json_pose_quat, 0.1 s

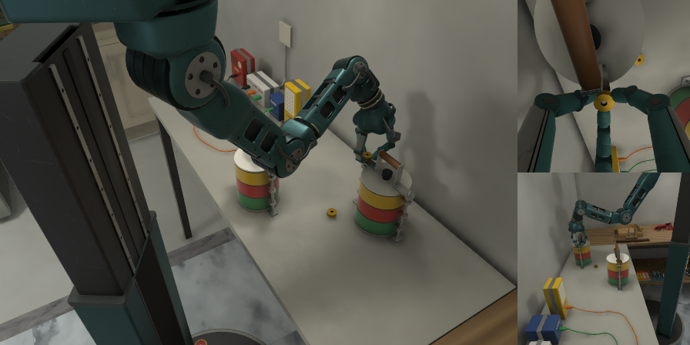R 438 345 181, -1 1 -100, -99 15 1, 23, tips 0 -20 151, 17 10 151, -17 10 152. Base. Camera 231 -504 860, -7 75 -66, 100 6 -4
{"arm": {"position": [0.438, 0.345, 0.181], "rotation": [0.000, 0.652, -0.758, -0.005], "gripper": 0.023, "thumb": [0.000, -0.020, 0.151], "index": [0.017, 0.010, 0.151], "middle": [-0.017, 0.010, 0.152]}, "base": [0.000, 0.000, 0.000]}

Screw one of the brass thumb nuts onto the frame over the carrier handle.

{"arm": {"rotation": [0.000, 0.515, -0.857, 0.000], "gripper": 0.022, "thumb": [0.000, -0.021, 0.151], "index": [0.018, 0.010, 0.151], "middle": [-0.018, 0.010, 0.152]}}
